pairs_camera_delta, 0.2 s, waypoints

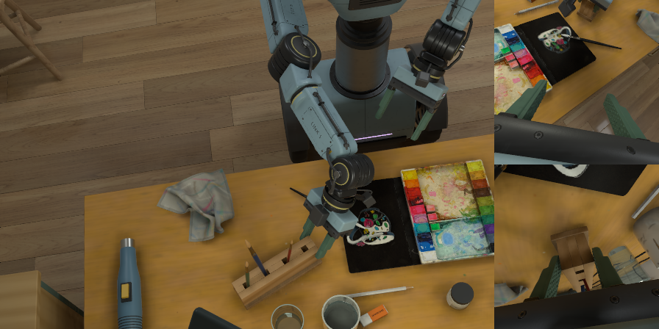R 146 176 1427, -32 78 54, 56 62 -55, 46. L 338 -91 1452, -37 83 43, -77 -53 36, 84. Camera 1418, -11 -45 -89

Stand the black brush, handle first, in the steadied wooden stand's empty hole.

R: position x=+2 y=-1 z=+4 rotation rx=-0.5 ry=-0.1 rz=-0.9 grip=-10 | L: position x=+0 y=+0 z=+0
